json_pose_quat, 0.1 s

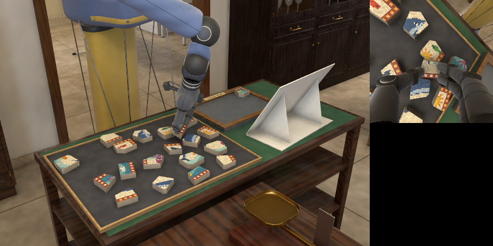R 694 -531 68, -35 14 -93, -25 94 24, 28, tips 0 -27 177, 15 21 179, -15 25 179. Camera 1422 -1536 710, -51 73 -46, 82 57 -2
{"arm": {"position": [0.694, -0.531, 0.068], "rotation": [0.163, 0.145, -0.971, -0.098], "gripper": 0.028, "thumb": [0.000, -0.027, 0.177], "index": [0.015, 0.021, 0.179], "middle": [-0.015, 0.025, 0.179]}}

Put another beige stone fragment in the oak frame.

{"arm": {"position": [0.695, -0.510, 0.085], "rotation": [0.131, 0.170, -0.973, -0.083], "gripper": 0.014, "thumb": [0.000, -0.014, 0.173], "index": [0.015, 0.013, 0.176], "middle": [-0.015, 0.014, 0.176]}}
